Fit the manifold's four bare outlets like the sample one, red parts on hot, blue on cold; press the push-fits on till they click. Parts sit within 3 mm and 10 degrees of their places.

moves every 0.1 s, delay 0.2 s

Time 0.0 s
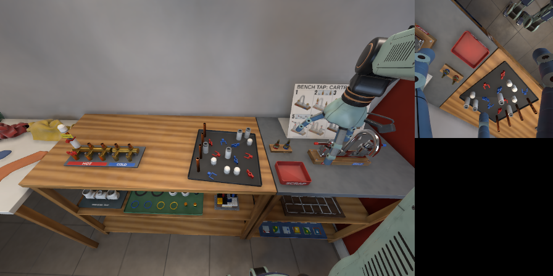C545 R593597338500600501402501481142t500418647i571541647m429541647e555515262 E489545

hold
R500496500
R500489501e500489500
R500482501501500500500e501479500
R500481502e502475500
R500490501499500500500e502482501
R500497499
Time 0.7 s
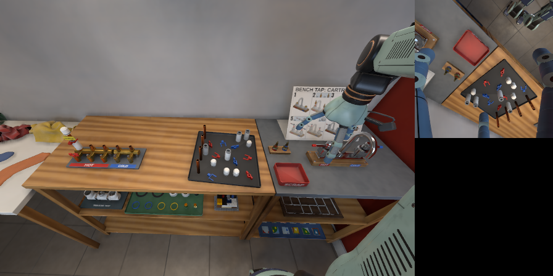C545 R593596339500600502402501481142t500418647i571541647m429541647e555515262 E489545

R500502497
hold
R500498499
hold
hold
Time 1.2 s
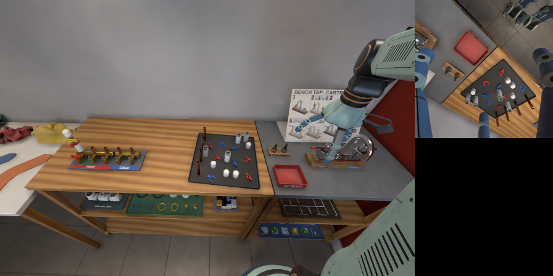C545 R593597339500600501402501481142t500418647i571541647m429541647e555515263 E489545

B501502499
B502506498
B503510496
B504514495
B505517494
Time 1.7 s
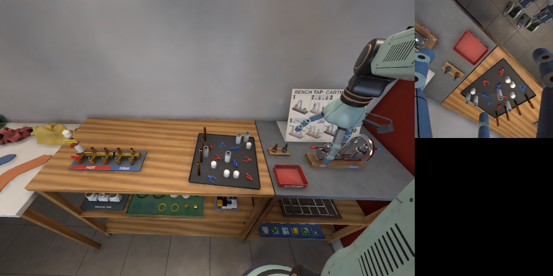C545 R593598339500600501402500481142t500418647i571541647m429541647e555515263 E489545

B506520493
B507523491
B508526490
B509529489
B510532488
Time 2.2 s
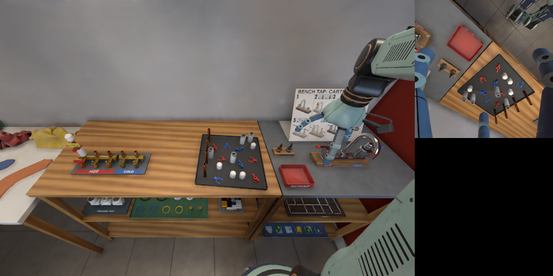C545 R593598339500600501402500481142t500418647i571541647m429541647e555515263 E489545

B510533487
B511535487
B511537486
B511538486
B512538486
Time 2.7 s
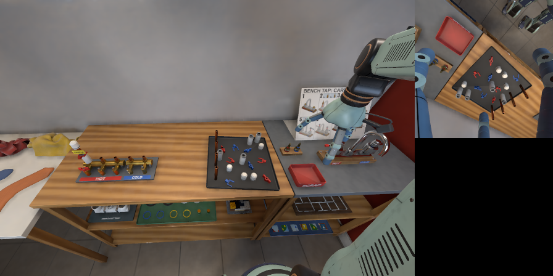C545 R593598339500600501402500481142t500418647i571541647m429541647e555515263 E489545

B512538485
B512539485
B511537486
B511536486
B511535487
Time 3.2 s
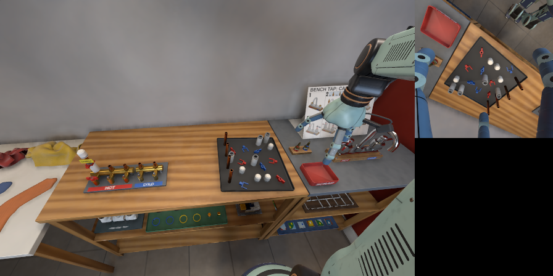C545 R593597339500600501402501481142t500418647i571541647m429541647e556515263 E489545

B511534487
B510532488
B509529489
B508527490
B507524491
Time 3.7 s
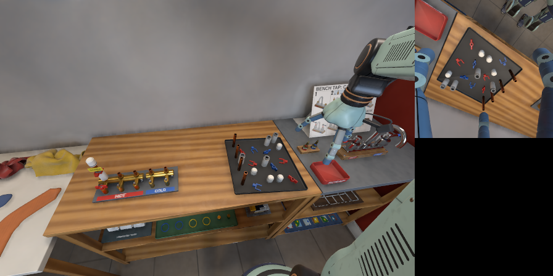C545 R593597339500600501402501481142t500418647i571541647m429541647e556515263 E489545

B506521492
B505518493
B504514494
B503511496
B502507498
